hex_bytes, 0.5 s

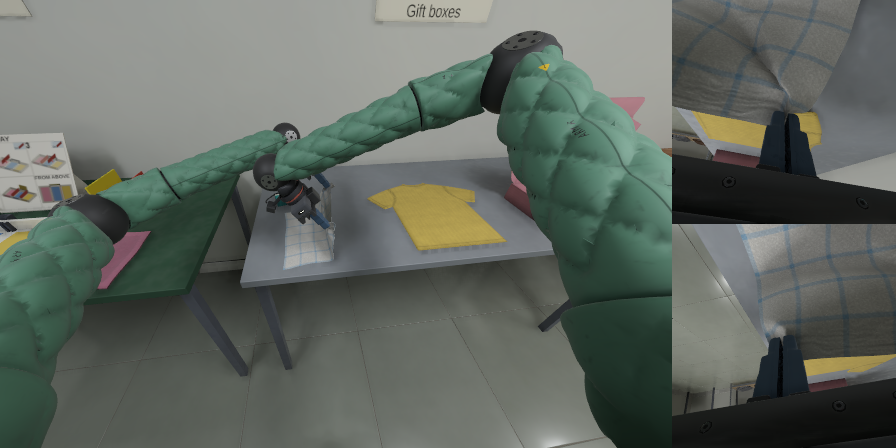R -33 410 512, 57 82 9, -16 1 99, 2. L -36 399 731, 57 82 9, -16 0 99, 2. Base. Camera 547, 0 63 78, 100 0 0

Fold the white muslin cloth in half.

83E7FB82E8057DF7FBFFF86680583E7E17DC7F5F33800800800
